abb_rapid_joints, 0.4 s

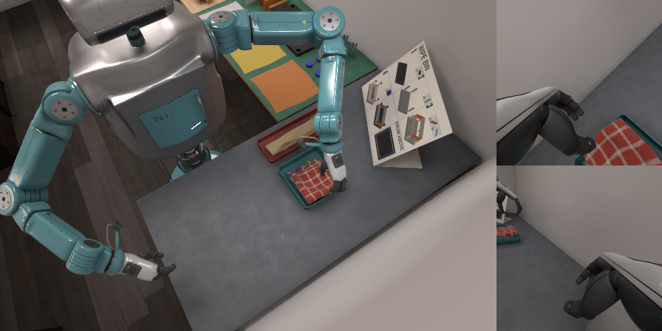R joints 32 58 -33 104 81 -49 7, 484 -239 929, -8 42 -90, 92 38 9, 23, tips 15 20 125, 15 74 125, 6 44 74. L joints 100 64 -118 101 56 -38 54, 533 340 922, -1 -3 -100, -100 7 1, 47, tips 15 -16 125, 21 -78 126, 4 -78 126. Torso joints 334. Base. Camera 719 -42 1781, -40 19 -90, 52 86 -5
T_ROB_R: MoveAbsJ [31.6,57.8,-33.2,104.0,81.0,-48.7,7.1], vmax, fine, tool0;
T_ROB_R: g_MoveTo 23.5;
T_ROB_R: Set_thumb [15.2,20.3,124.5];
T_ROB_R: Set_index [15.5,74.0,125.4];
T_ROB_R: Set_middle [6.3,43.6,74.4];
T_ROB_L: MoveAbsJ [100.0,64.0,-117.5,101.5,56.3,-37.9,54.2], vmax, fine, tool0;
T_ROB_L: g_MoveTo 46.5;
T_ROB_L: Set_thumb [15.0,-16.3,124.6];
T_ROB_L: Set_index [21.0,-77.8,125.5];
T_ROB_L: Set_middle [4.2,-77.9,125.6];
Set_torso [333.9];
Set_base [0.0,0.0,0.0];

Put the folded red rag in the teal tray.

T_ROB_R: MoveAbsJ [31.1,59.5,-32.4,106.1,81.7,-48.9,8.3], vmax, fine, tool0;
T_ROB_R: g_MoveTo 33.8;
T_ROB_R: Set_thumb [15.1,13.7,124.5];
T_ROB_R: Set_index [15.4,79.9,125.4];
T_ROB_R: Set_middle [6.3,44.2,73.9];
T_ROB_L: MoveAbsJ [101.6,65.1,-116.5,104.9,60.8,-37.8,51.2], vmax, fine, tool0;
T_ROB_L: g_MoveTo 59.8;
T_ROB_L: Set_thumb [14.9,-11.0,124.6];
T_ROB_L: Set_index [21.1,-83.4,125.6];
T_ROB_L: Set_middle [4.2,-83.6,125.7];
Set_base [-0.1,0.0,0.0];
